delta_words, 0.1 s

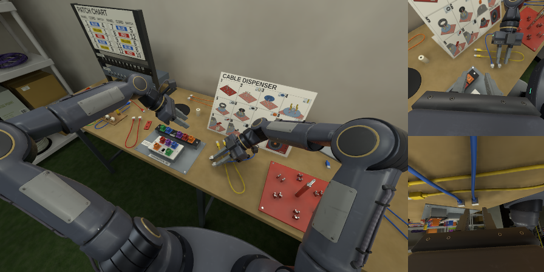R 59 551 372, -74 65 -19, 25 0 -97, 28. L -77 414 467, 63 77 14, 21 0 -98, 40. Base. Camera 593, 0 73 68, 100 0 0

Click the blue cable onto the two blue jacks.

R right 1 down 9 near 1 ccw 2 L right 0 B500500500
